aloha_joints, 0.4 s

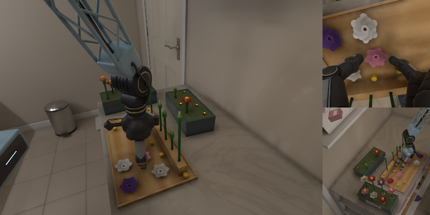R joints 7 31 32 127 -31 30 -37, 535 181 34, 0 1 -100, 7 100 1, 61, tips 0 -43 176, 30 125 157, 0 41 178, -30 123 159. Torso joints 439. Camera 543 -266 479, 13 85 -51, 98 -18 -5
[0.116, 0.535, 0.555, 2.214, -0.539, 0.520, -0.645, 0.40, 0.000, -0.043, 0.176, 0.030, 0.125, 0.157, 0.000, 0.041, 0.178, -0.030, 0.123, 0.159, 0.439]

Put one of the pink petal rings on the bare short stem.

[0.108, 0.539, 0.546, 2.215, -0.546, 0.511, -0.638, 0.31, 0.000, -0.038, 0.176, 0.030, 0.124, 0.157, 0.000, 0.034, 0.179, -0.030, 0.125, 0.156, 0.439]
